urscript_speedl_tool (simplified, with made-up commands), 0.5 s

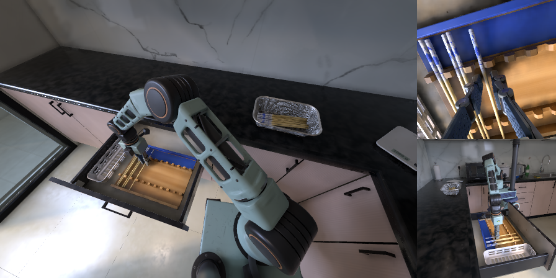R -343 683 343, -1 100 -7, 96 -1 -28, 18. Base. Camera 1349, 0 81 58, 100 0 0

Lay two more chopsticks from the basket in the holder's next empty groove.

speedl(in_tool([0.001, 0.002, -0.043, 0.00, 0.00, -0.01]), a=5)
rq_move(222)
set_base([0.000, 0.000, 0.000])
